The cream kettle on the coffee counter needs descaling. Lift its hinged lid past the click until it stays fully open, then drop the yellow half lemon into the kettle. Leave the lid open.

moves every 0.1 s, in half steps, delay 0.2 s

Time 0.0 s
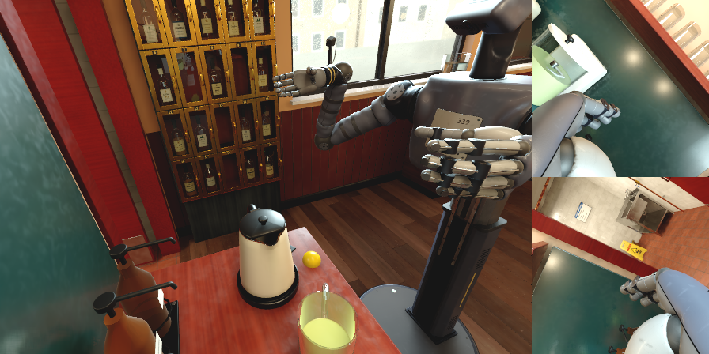C528 R519522443461489409409519537096t515488623i521606624m504606625r487607622l472604602e558597508 L551531326409492541540514591096t515512623i521394624m504394625r487393622l472396602e639607304

hold
Rm500498500
Ri498500500m500481499r500489501l500498501
Ri496500500m500456485r500458494l502476507
Ri495500500m502444462r502436467l506446496
Rm502457456r503448447l507438468
Ri498500500m502481467r502476454l504461454
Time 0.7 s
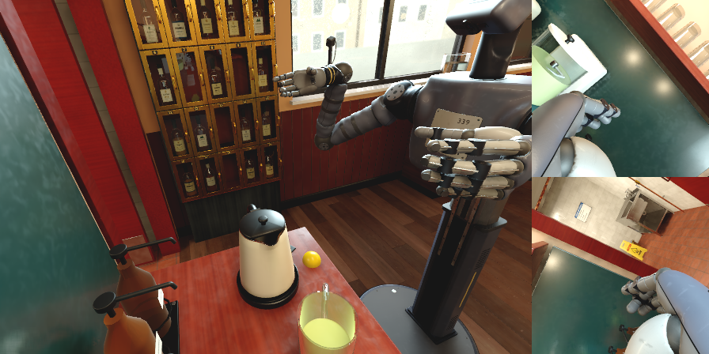C528 R519522442461489409409519537087t515488623i518605624m504574618r487579621l473591608e558597508 L551531326409492541540514591096t515512623i521394624m504394625r487393622l472396602e640607304

Rr501496475l502487462
Rm500499493r500500493l500501484
Rm500500496l501500495
Rr500500498 Lt500501499i500498499
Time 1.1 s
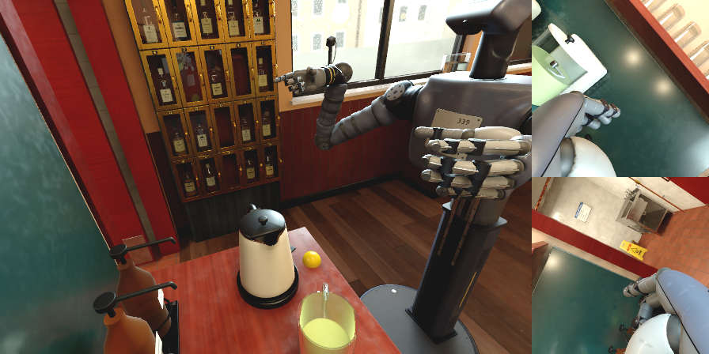C528 R519522442461489409409519537072t515488623i516605624m506544578r490540569l478539563e558597508 L551531326409492541540514591096t515512623i521394624m504394625r487393622l472396602e640607304

Rl500500498 Lt500508497i500491496m500495498r500498499
Lt499515492i500484491m500490494r500492495l499495497
Rl500500499 Lt501520487i500478485m500481487r500485490l499489492
Lt502518486m500481486r500483488l498482484
